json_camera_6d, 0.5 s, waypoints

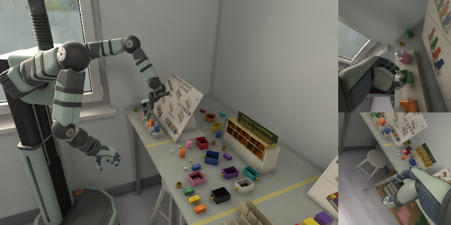R -244 214 901, -3 89 45, 82 -24 51, 48, tips 13 9 105, 20 69 105, 6 70 105, -8 33 55. L -127 -4 1370, -2 88 47, 82 28 -50, 27, tips 13 -20 104, 20 -60 105, 5 -59 105, -8 -34 55. Base. Camera 708, 2 -89 -46
{"right": {"position": [-0.244, 0.214, 0.901], "rotation": [-0.566, -0.387, 0.728, 0.824, -0.239, 0.514], "gripper": 0.048, "thumb": [0.013, 0.009, 0.105], "index": [0.020, 0.069, 0.105], "middle": [0.006, 0.070, 0.105], "ring": [-0.008, 0.033, 0.055]}, "left": {"position": [-0.127, -0.004, 1.370], "rotation": [0.576, -0.370, 0.729, 0.817, 0.284, -0.501], "gripper": 0.027, "thumb": [0.013, -0.020, 0.104], "index": [0.020, -0.060, 0.105], "middle": [0.005, -0.059, 0.105], "ring": [-0.008, -0.034, 0.055]}, "base": [0.000, 0.000, 0.000]}

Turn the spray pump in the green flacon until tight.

{"right": {"position": [-0.244, 0.214, 0.902], "rotation": [-0.566, -0.387, 0.728, 0.824, -0.239, 0.514], "gripper": 0.048, "thumb": [0.013, 0.009, 0.105], "index": [0.020, 0.068, 0.105], "middle": [0.006, 0.070, 0.105], "ring": [-0.008, 0.034, 0.055]}, "left": {"position": [-0.126, -0.004, 1.370], "rotation": [0.594, -0.363, 0.718, 0.805, 0.293, -0.517], "gripper": 0.019, "thumb": [0.013, -0.024, 0.104], "index": [0.020, -0.055, 0.105], "middle": [0.005, -0.054, 0.105], "ring": [-0.008, -0.034, 0.054]}, "base": [0.000, 0.000, 0.001]}
